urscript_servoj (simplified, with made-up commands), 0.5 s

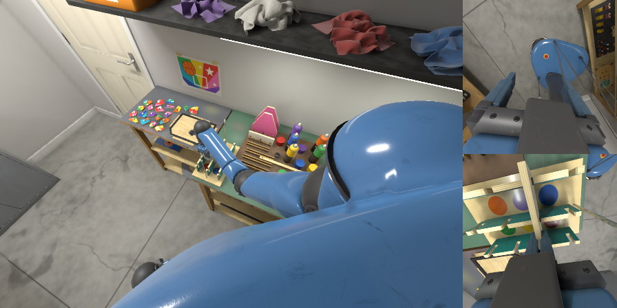R joints -8 25 72 0 -97 150, 581 -148 956, 0 0 -100, -61 79 0, 8. L joints 3 -42 122 0 -80 0, 172 220 885, 0 0 -100, 5 -100 0, 94. Torso joints 829. Base. Head -28 58. Camera 91 -32 1741, 47 -25 -85, -47 -88 0
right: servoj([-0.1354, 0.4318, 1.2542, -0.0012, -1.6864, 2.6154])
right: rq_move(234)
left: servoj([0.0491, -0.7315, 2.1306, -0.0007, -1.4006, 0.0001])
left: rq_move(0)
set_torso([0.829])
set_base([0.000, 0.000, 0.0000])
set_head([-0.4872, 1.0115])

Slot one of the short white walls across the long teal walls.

right: servoj([-0.1357, 0.4313, 1.2341, -0.0015, -1.6651, 2.6157])
right: rq_move(255)
set_base([0.000, 0.000, -0.0004])
set_head([-0.4886, 1.0113])
